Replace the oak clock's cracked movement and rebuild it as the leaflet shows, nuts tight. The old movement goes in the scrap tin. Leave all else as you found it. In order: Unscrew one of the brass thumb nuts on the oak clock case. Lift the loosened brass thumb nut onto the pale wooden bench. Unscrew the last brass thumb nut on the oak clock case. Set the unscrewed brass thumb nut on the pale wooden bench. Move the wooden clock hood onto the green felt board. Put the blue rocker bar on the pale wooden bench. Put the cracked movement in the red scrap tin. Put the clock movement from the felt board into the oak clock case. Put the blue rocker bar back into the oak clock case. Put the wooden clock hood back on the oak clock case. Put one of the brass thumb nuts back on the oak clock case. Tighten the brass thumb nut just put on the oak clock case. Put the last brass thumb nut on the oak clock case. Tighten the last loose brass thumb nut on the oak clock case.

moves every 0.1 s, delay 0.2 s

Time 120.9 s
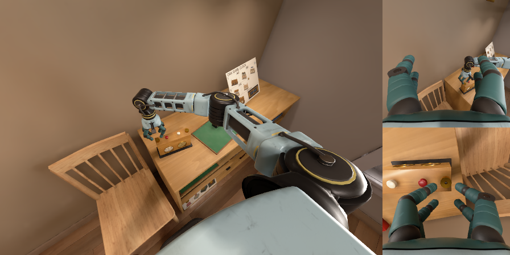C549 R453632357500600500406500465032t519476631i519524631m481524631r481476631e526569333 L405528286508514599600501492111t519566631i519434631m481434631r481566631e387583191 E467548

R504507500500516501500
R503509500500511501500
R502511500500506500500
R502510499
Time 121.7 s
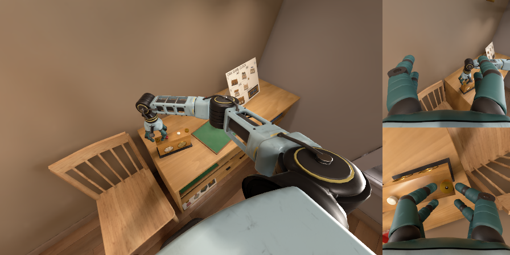C548 R455637357500600500401500487032t519476631i519524631m481524631r481476631e526571332 L405528286508514599600501492111t519566631i519434631m481434631r481566631e387583191 E467548

hold
R501499499
R500497500
R500497500500500501500
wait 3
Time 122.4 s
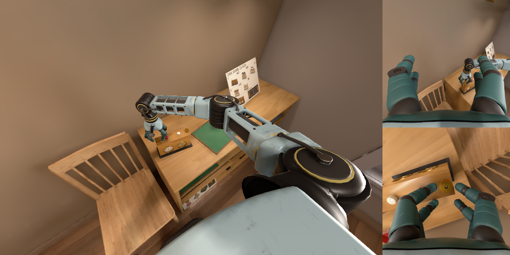C549 R454637357500600500401500487032t519476631i519524631m481524631r481476631e526571332 L405528286508514599600501492111t519566631i519434631m481434631r481566631e387583191 E467548

hold
Rt500506500i500494500m500494500r500506500
R502499499t500512500i500487500m500487500r500512500
Rr500512500
Rt500502499i500495498m500495498r500505498
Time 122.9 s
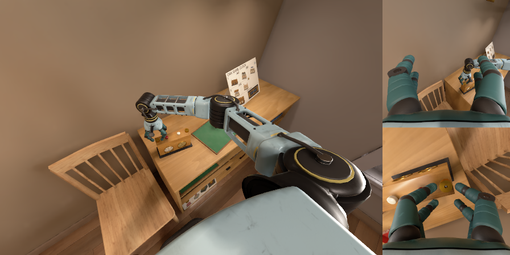C549 R454637357500600500401500488030t519477631i519523631m481523631r481477631e526571332 L405528286508514599600501492111t519566631i519434631m481434631r481566631e387583191 E467548

R501499499t500509495i500483492m500486493r500514493
Rt500518490i500470483m500476485r500524486
Rt500521489i500466480m500473483r500527484
R501498499500498500500t500523489i500465479m500478486r500522486
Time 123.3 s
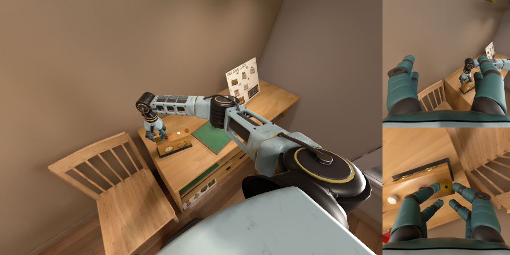C549 R455637357500600500401500488019t519482631i519518632m481512630r481488629e526571332 L405528286508514599600501492111t519566631i519434631m481434631r481566631e387583191 E467548

R501498499500495500500
R499498499500488500500
R498498498500480500500
R497498498500475500500
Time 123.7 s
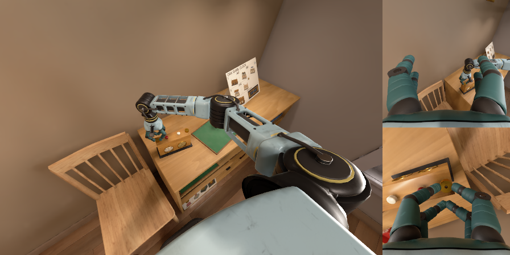C549 R454637357500600500401500485017t519484630i519516631m481505626r481495626e526571332 L405528286508514599600501492111t519566631i519434631m481434631r481566631e387583191 E467548

R498498498500475500500
R499498498500482500500
hold
hold
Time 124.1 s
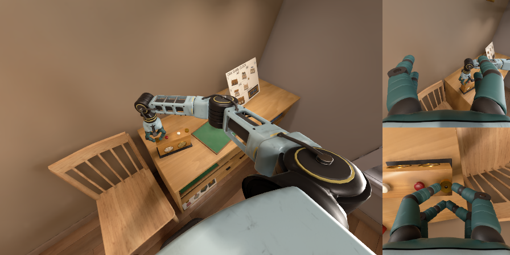C549 R453637357500600500408500461016t519484630i519516631m481505626r481495626e525571332 L405528286508514599600501492111t519566631i519434631m481434631r481566631e387583191 E467548

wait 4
R502497499
hold
hold
R500497498500489500500t500520491i500468482m500481489r500518489
R499497497500476500500t500517494i500472486m500486493r500514493
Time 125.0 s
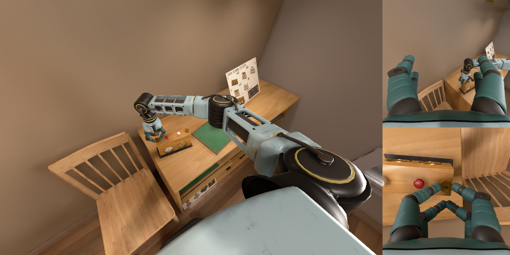C549 R453637357500600500412500453017t519484630i519517631m481505626r481495626e525570332 L405528286508514599600501492111t519566631i519434631m481434631r481566631e387583191 E467548

R497497495500458500500t500514495i500476489m500489495r500510495
R496497492500445500500t500512496i500478490m500492496r500508496
R496498490500436500500t500511496i500480491m500493497r500506497
R498498489500433499500t500510497i500481492m500495498r500505498
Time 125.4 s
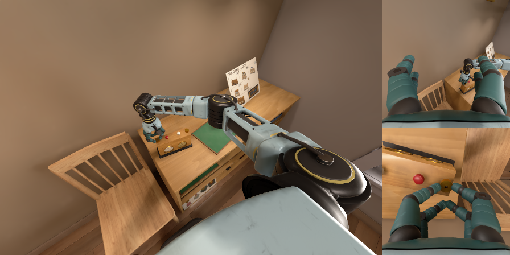C549 R452636356499600500425499434017t519484630i519517631m481505627r481494627e525570332 L405528286508514599600501492111t519566631i519434631m481434631r481566631e387583191 E467548

R500498489500432499500t500510497i500482493m500496498r500504498
R503498489500432500500t500509497i500483493
R505498489500433500500i500484494m500497499r500503499
R507498490500433500500
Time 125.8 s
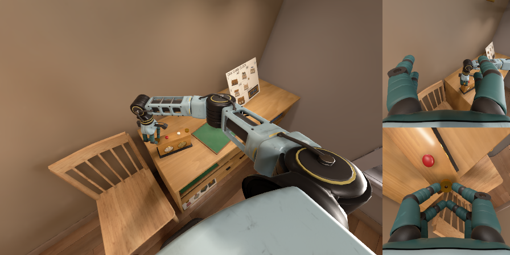C549 R451636353500600499493499400018t519483631i519517631m481506627r481494627e523569332 L405528286508514599600501492111t519566631i519434631m481434631r481566631e387583191 E467548

R509498491500433500500
R510498493500432500500t500508497i500485494
R512498494500432500500r500503499
R512498497500432500500
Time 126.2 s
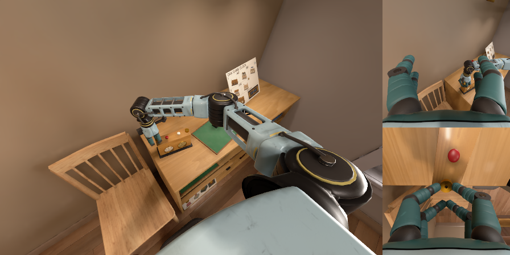C549 R452636349500600499568500426018t519483631i519517631m481506628r481493628e526568333 L405528286508514599600501492111t519566631i519434631m481434631r481566631e387583191 E467548

R513498499501433500500
R512498501501433500500
R512498503501433500500
R511498505500432499500
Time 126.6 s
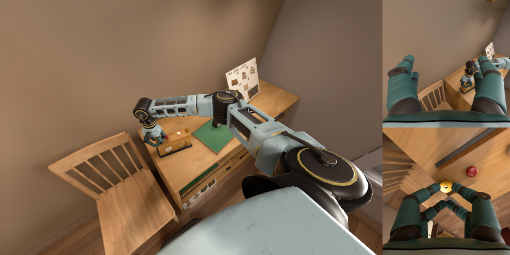C549 R455636348500600500600500499018t518483631i519517631m481506628r481493628e529567334 L405528286508514599600501492111t519566631i519434631m481434631r481566631e387583191 E467548

R510498507500432499500
R508498508500436500500
R505498506500455500500
R503498503
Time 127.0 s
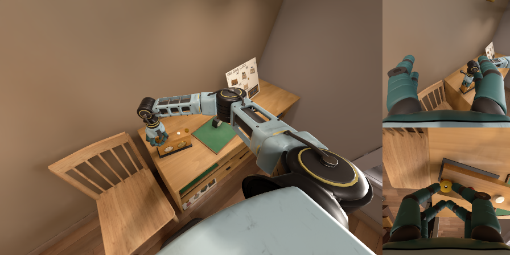C549 R459636349501600500570499571018t519483631i519517631m481506628r481493628e532566335 L405528286508514599600501492111t519566631i519434631m481434631r481566631e387583191 E467548

hold
hold
hold
R501498500500500501500
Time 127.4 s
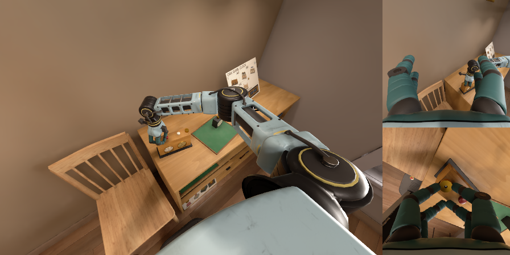C549 R460636351501600500537500593018t519483631i519517631m481506628r481493628e532565335 L405528286508514599600501492111t519566631i519434631m481434631r481566631e387583191 E467548

hold
Rt500504499i500493498m500499500r500501500
R501497499500502500500t500501500i500501500m500499500r500499500
R500497497500516500500t500498500i500502500m500502500r500498500
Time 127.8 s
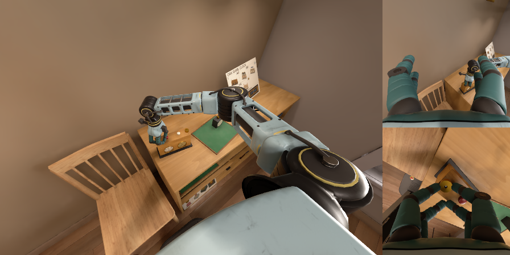C549 R460636351501600500537500593018t519482631i519517631m481506628r481493628e533565335 L405528286508514599600501492111t519566631i519434631m481434631r481566631e387583191 E467548

R498498494500537500500t500496500i500504500m500504500r500496500
R496499492500556501500t500494499i500506499m500511501r500491501
R494500492500566501500t500494500i500505500m500513502r500489502
R492499494500569500500t500498500i500503500m500511502r500489502
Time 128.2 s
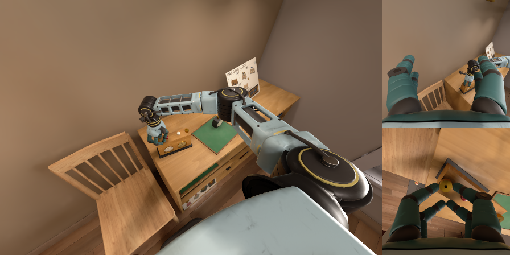C549 R459636350501600500559500581024t519479631i519520631m481509628r481490628e532566335 L405528286508514599600501492111t519566631i519434631m481434631r481566631e387583191 E467548

R491500495500569500500t500501500m500508502r500492502
R490500497500569500500e486500497
R490500500500569500500t500501500m500503501e488501496
R490499503500569500500
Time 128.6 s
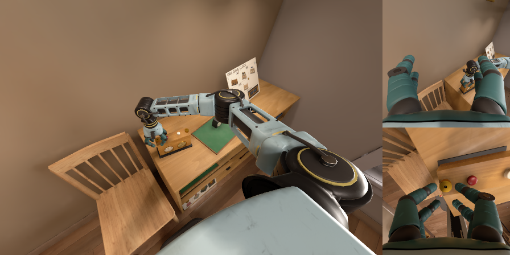C549 R456636348500600500599500512031t519476631i519523631m481521630r481479630e530567334 L405528286508514599600501492111t519566631i519434631m481434631r481566631e387583191 E467548

R491499505500570500500
R493499506501570500500r500499500
R495499508501569500500
R496499509501569500500
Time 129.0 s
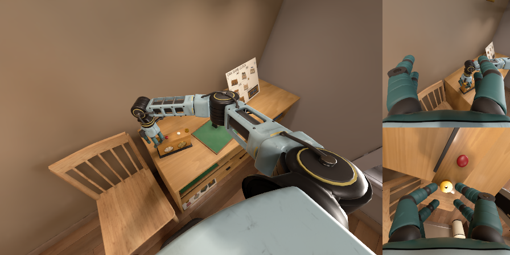C549 R452636349500600499575499434031t519477631i519523631m481522631r481478631e526568333 L405528286508514599600501492111t519566631i519434631m481434631r481566631e387584191 E467548

R498499510500569501500
R501500510500569501500
R504499511500569501500
R506500510500570500500
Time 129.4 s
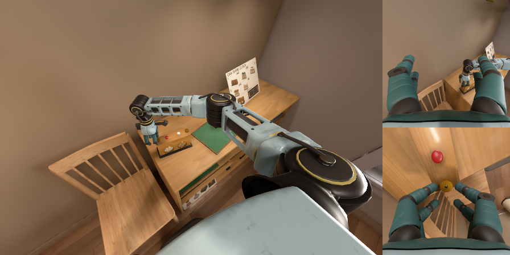C549 R450636352500600500502500400031t519477631i519523631m481523631r481477631e523569332 L405528286508514599600501492111t519566631i519434631m481434631r481566631e387584191 E467548

R508499509500570500500
R509499507500569500500
R510499506500569500500
R509500503500557500500
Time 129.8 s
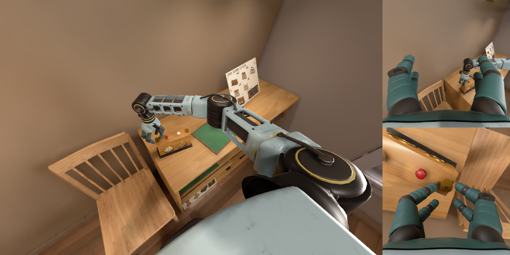C549 R452636355500600500435500424031t519477631i519523631m481523631r481477631e524570332 L405528286508514599600501492111t519566631i519434631m481434631r481566631e387584191 E467548

R507500501500535500500
R504500500
hold
hold
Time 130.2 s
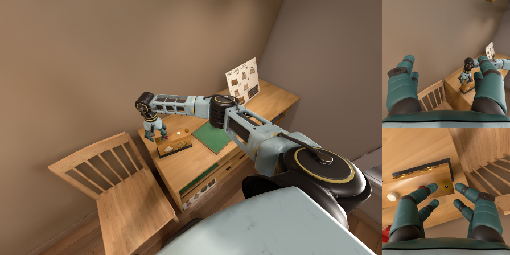C549 R455636357500600500401500485031t519477631i519523631m481523631r481477631e526571332 L405528286508514599600501492111t519566631i519434631m481434631r481566631e387584191 E467548

R501499499
R501500499t500505500i500495500m500495500r500504500
R501501499
R501501499500499501500i500495500m500495500r500504500
Rt500505500i500495500m500495500r500504500
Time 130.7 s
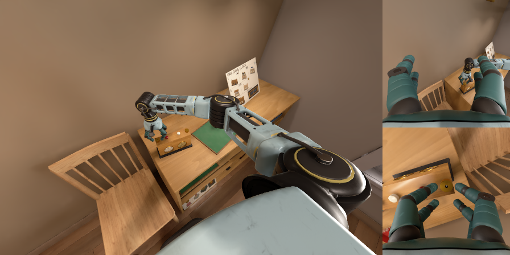C549 R455636357500600500401500486029t519478631i519523631m481522631r481477631e526571332 L405528286508514599600501492111t519566631i519434631m481434631r481566631e387584191 E467548

R501500500500498500500t500505500i500495500m500496500r500504500
R500500500500497500500t500499500i500499500r500504500
R498500499500484500500t500501500i500497499r500501500
R495500497500463500500t500505498i500492497m500495498r500504498
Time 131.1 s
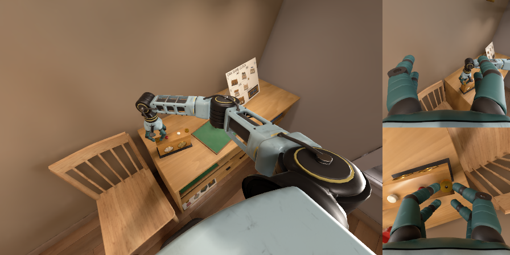C549 R455636357500600500401500485020t519482631i519519632m481516631r481482631e526571332 L405528286508514599600501492111t519566631i519434631m481434631r481566631e387584191 E467548

R493500495500444500500t500509497i500487496m500490496r500509497
R493499494501435500500t500510496i500486495m500488495r500511496
R494499492501432500500i500486495
R495499490500431500500t500510497i500485495m500495498
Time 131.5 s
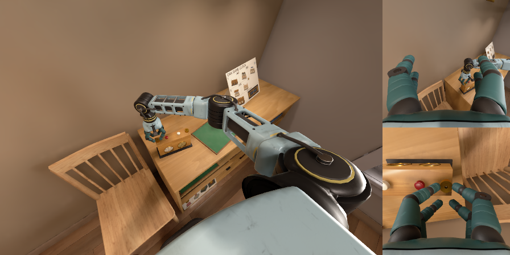C549 R453637357500600499413500451019t519483631i519518631m481511630r481486630e524571332 L405528286508514599600501492111t519566631i519434631m481434631r481566631e387584191 E467548

R498499489500431500500t500509497
R500499488500431500500
R502499488500431500500
R505499489500431500500
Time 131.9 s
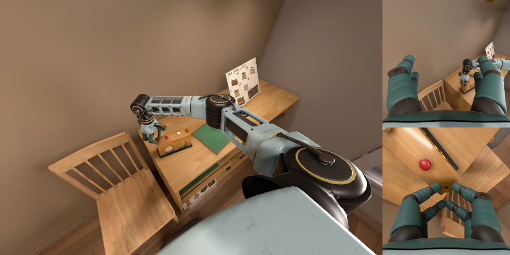C549 R451636354500600500476500403018t519483631i519517631m481505627r481492628e523570331 L405528286508514599600501492111t519566631i519434631m481434631r481566631e387584191 E467548

R507499490500431500500
R509499491500431500500
R510499493500431500500
R511499495500431500500
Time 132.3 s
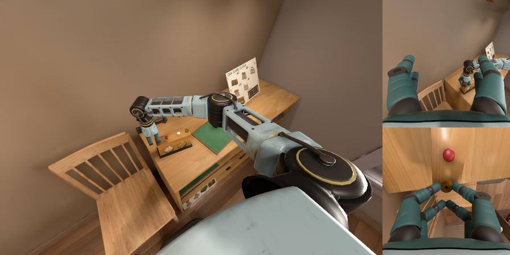C549 R451636350500600500556500417018t519483631i519517631m481505627r481492628e525569332 L405528286508514599600501492111t519566631i519434631m481434631r481566631e387584191 E467548

R512499497500431500500
R513499499500431500500
R513499502500431500500
R512499504500431500500
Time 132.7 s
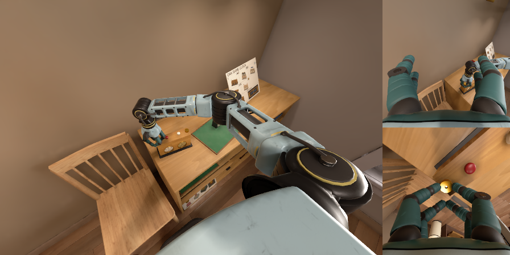C548 R454636348500600500599500485018t519483631i519517631m481505627r481492628e528568334 L405528286508514599600501492111t519566631i519434631m481434631r481566631e387584191 E467548

R511499506500431500500
R510499508500431500500
R507499507500443500500
R504499505500465500500
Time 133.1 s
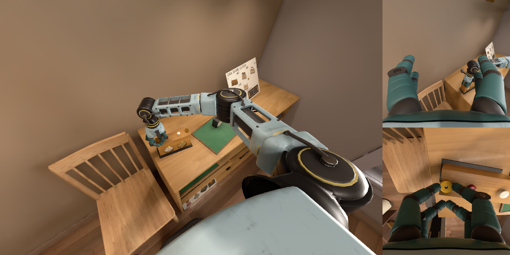C548 R458636349500600500578500563018t519483631i519517631m481505627r481492628e532566335 L405528286508514599600501492111t519566631i519434631m481434631r481566631e387584191 E467548

hold
hold
hold
hold
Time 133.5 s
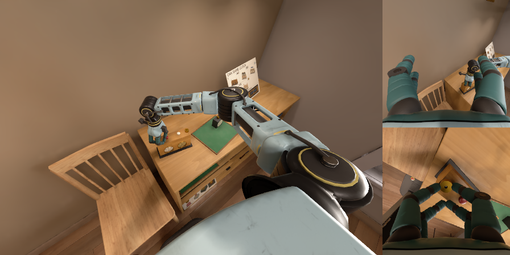C549 R459636351500600500537500593018t519483631i519517631m481505627r481492628e533566335 L405528286508514599600501492111t519566631i519434631m481434631r481566631e387584191 E467548

hold
R502499499500502500500t500507498i500489496m500498499r500502499
R501499499501507500500t500502500i500496499m500499500r500501500
R500498496500526500500t500499500i500501500m500501500r500499500
R497498493500547500500t500497500i500504500m500503500r500497500
R494499492500563500500t500496499i500506500m500505500r500495500
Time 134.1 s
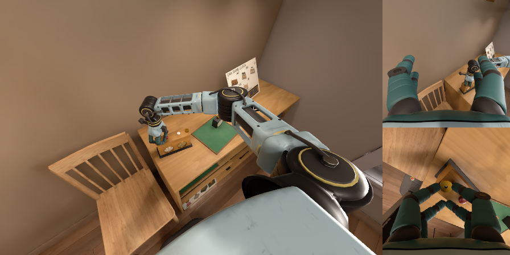C549 R460636351500600500539500592019t519482631i519517631m481506627r481492628e533566335 L405528286508514599600501492111t519566631i519434631m481434631r481566631e387584191 E467548

R492500493500568500500t500494500i500506500m500512502r500490502
R491500494500570500500t500495500i500503500m500513503r500489503e490502497
R491500496500570500500t500499500m500512503e489501497
R490499499500570500500r500494502
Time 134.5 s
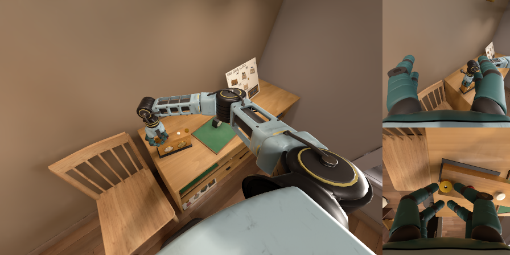C549 R457636349501600500586499550028t519478631i519522632m481510628r481488628e531567335 L405528286508514599600501492111t519566631i519434631m481434631r481566631e387584191 E467548

R490499501500570500500r500496501
R491499504500570500500
R492499505501570501500m500502500
R493500507501569501500
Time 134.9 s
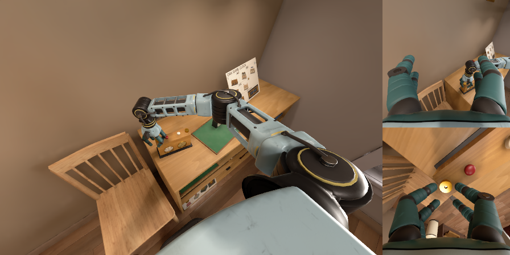C549 R454636348501600499595499469031t519476631i519523632m481521631r481479631e527567334 L405528286508514599600501492111t519566631i519434631m481434631r481566631e387583191 E467548

R495500509501569500500
R497499511500570500500
R500499511500570500500
R503499510500570501500
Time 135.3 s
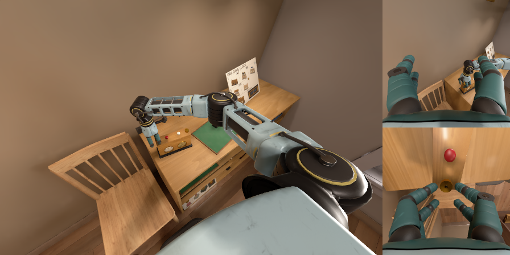C549 R451636351500600500541500409030t519477631i519523632m481523631r481477631e524568332 L405528286508514599600501492111t519566631i519434631m481434631r481566631e387583191 E467548

R505499510500570501500
R507500509500570500500
R509500508500569500500
R510500506500569500500
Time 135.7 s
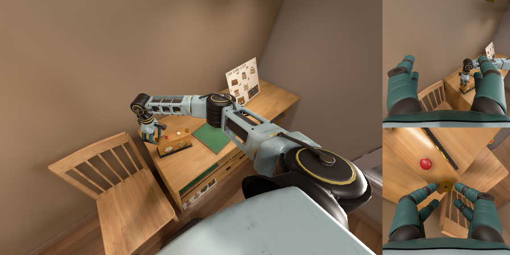C549 R451636354500600499459499409030t519477631i519523632m481523631r481477631e523569332 L405528286508514599600501492111t519566631i519434631m481434631r481566631e387583191 E467548

R511499504500566501500
R508499502500547500500
R505499501
R502500500500508500500
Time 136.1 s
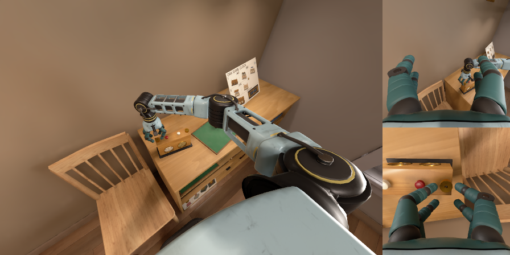C549 R454636357500600500405500468030t519477631i519523632m481523631r481477631e526570332 L405528286508514599600501492111t519566631i519434631m481434631r481566631e387583191 E467548

hold
hold
hold
R502499499
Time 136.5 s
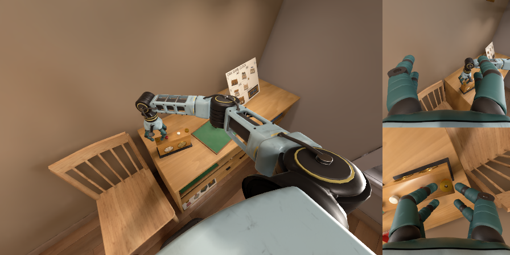C549 R455636357500600500401500489030t519477631i519523632m481523631r481477631e526571332 L405528286508514599600501492111t519566631i519434631m481434631r481566631e387583191 E467548

hold
Rt500505500i500494499m500491500r500505500
R501500500500499500500
R501501500t500505500i500494500m500496500r500506500
R501501499500498500500t500505500i500495500m500496500r500506500
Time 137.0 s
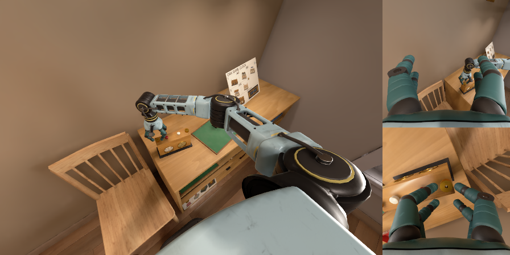C549 R455636357500600500401500489026t519479631i519521631m481520631r481479631e527571332 L405528286508514599600501492111t519566631i519434631m481434631r481566631e387583191 E467548

R501500499500498500500t500501500i500499500m500500501r500502500
R501500499500497500500t500503499i500495498m500495499r500505498
R499500499500484500500t500506498i500489496m500491497r500508497
R496500497500463500500t500508497i500486495m500487495r500511495
